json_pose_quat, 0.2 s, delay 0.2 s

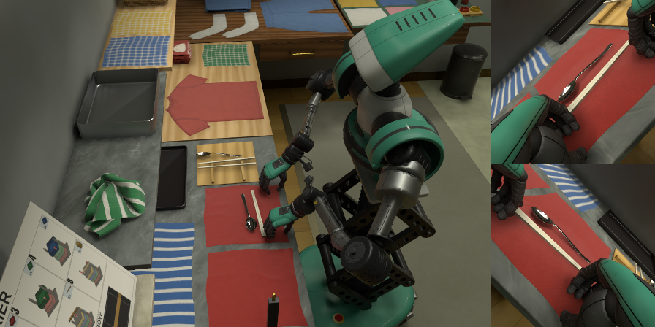R 342 -109 15, 1 -1 -100, 98 20 1, 25, tips 15 27 124, 21 67 125, 4 67 125, -13 67 122, -27 70 109. L 349 87 15, -2 -1 -100, -98 21 1, 26, tips 15 -26 124, 21 -66 125, 4 -67 125, -12 -68 122, -28 -70 109. Base. Camera 544 1078 1210, -6 -75 -66, -100 8 0
{"right": {"position": [0.342, -0.109, 0.015], "rotation": [0.006, 0.632, 0.775, 0.000], "gripper": 0.025, "thumb": [0.015, 0.027, 0.124], "index": [0.021, 0.067, 0.125], "middle": [0.004, 0.067, 0.125], "ring": [-0.013, 0.067, 0.122], "little": [-0.027, 0.070, 0.109]}, "left": {"position": [0.349, 0.087, 0.015], "rotation": [0.009, 0.627, -0.779, -0.001], "gripper": 0.026, "thumb": [0.015, -0.026, 0.124], "index": [0.021, -0.066, 0.125], "middle": [0.004, -0.067, 0.125], "ring": [-0.012, -0.068, 0.122], "little": [-0.028, -0.070, 0.109]}, "base": [0.000, 0.000, 0.000]}

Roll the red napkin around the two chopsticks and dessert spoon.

{"right": {"position": [0.343, -0.110, 0.012], "rotation": [0.006, 0.633, 0.774, -0.001], "gripper": 0.019, "thumb": [0.016, 0.033, 0.123], "index": [0.021, 0.064, 0.125], "middle": [0.004, 0.064, 0.124], "ring": [-0.013, 0.061, 0.122], "little": [-0.027, 0.064, 0.109]}, "left": {"position": [0.349, 0.087, 0.012], "rotation": [0.010, 0.627, -0.779, -0.003], "gripper": 0.017, "thumb": [0.016, -0.036, 0.122], "index": [0.021, -0.062, 0.124], "middle": [0.004, -0.065, 0.125], "ring": [-0.012, -0.062, 0.122], "little": [-0.028, -0.064, 0.109]}}
